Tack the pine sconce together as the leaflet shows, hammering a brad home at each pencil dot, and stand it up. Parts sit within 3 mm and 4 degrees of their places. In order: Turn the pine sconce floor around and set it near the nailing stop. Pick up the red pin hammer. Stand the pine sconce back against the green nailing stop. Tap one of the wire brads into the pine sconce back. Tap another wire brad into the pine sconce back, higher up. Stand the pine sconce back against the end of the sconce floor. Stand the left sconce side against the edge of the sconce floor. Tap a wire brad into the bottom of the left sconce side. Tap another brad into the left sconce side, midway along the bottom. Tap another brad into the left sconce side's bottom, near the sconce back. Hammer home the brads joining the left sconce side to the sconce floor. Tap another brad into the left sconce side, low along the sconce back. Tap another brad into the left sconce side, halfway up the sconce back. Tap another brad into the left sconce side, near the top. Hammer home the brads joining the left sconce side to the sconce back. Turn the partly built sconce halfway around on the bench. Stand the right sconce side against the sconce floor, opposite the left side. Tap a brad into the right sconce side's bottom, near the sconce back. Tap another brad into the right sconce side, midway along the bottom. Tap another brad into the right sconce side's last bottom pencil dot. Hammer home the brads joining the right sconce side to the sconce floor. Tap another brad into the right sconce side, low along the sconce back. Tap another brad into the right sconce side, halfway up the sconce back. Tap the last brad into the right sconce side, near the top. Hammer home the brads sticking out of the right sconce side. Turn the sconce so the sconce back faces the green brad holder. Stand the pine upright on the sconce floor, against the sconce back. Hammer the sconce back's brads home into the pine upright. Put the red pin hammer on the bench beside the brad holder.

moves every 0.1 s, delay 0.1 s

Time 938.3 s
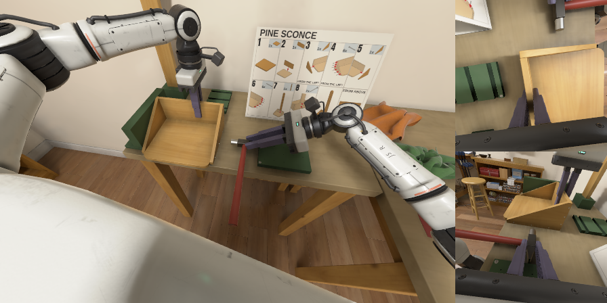C552 R515597334415551514516500599020e600571255 L472592364499600500482500402010e414527319 E520552

R481503472
R475505464499500501500
R477504469
R481502481499499502500
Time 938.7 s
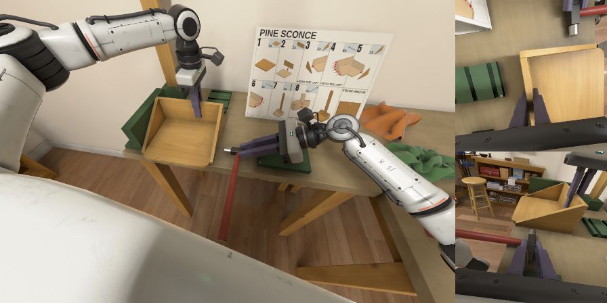C552 R508598325415551515517500599020e603574250 L472592365499600500482500402010e413527319 E520552

R484500492
R486499499499500502500
R486499501500500503500
R482498501500500504500
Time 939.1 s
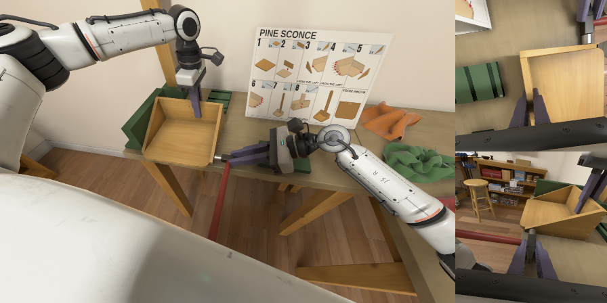C552 R502599320414550514517500599020e602576249 L472592365499600500482500402010e413527319 E520552

R477498501500500505500
R475498501
R474498501501500505500 L500500501
hold
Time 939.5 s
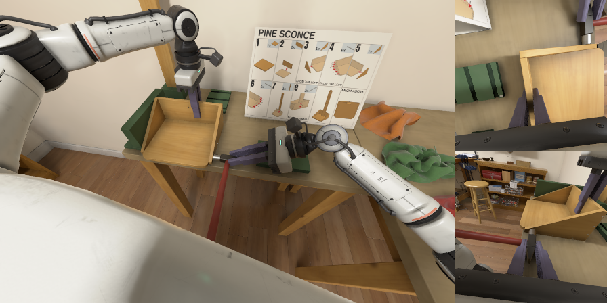C552 R501599320414549514516501599020e601576250 L471592365498600500482500402010e412527319 E520552

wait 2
R474498502
hold
R475498501 L500500501
hold
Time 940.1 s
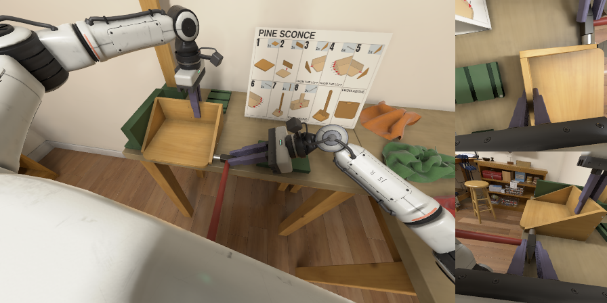C552 R501599320414549514516500599020e601577250 L471592365498600500482500402010e412527319 E520552

hold
L500500501
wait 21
R482498501500500503500
R494499501500500500500
R510497500499500499500
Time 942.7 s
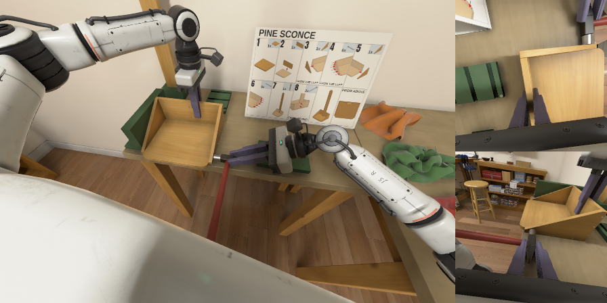C552 R501599320414549514517500599020e601576250 L472592365498600500482500402010e413527319 E520552

R529493499499500500500
R533492499499500500500
R518495499 L499501500
hold
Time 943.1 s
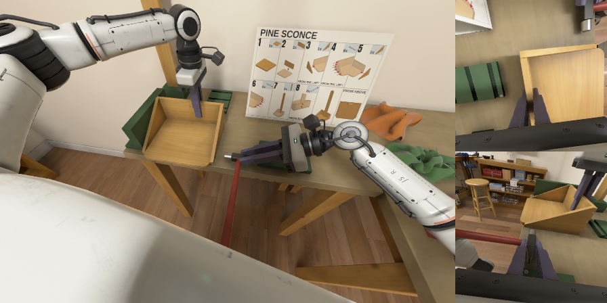C552 R511597319415550514516500599020e606574246 L473592365499600500482500402010e413527319 E520552

R500500499 L500500500
L499500500
R504491502
R510474507500499501500
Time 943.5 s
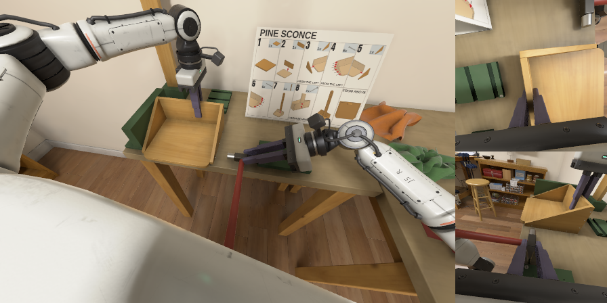C552 R512597319415550514516500599020e607574246 L473592365499600500482500402010e414527319 E520552

R520463514 L507500496500503499500
R530462520499499500500 L520500489500509499500
R537464525 L532500486500516498500
R538465526 L536500487500521498500
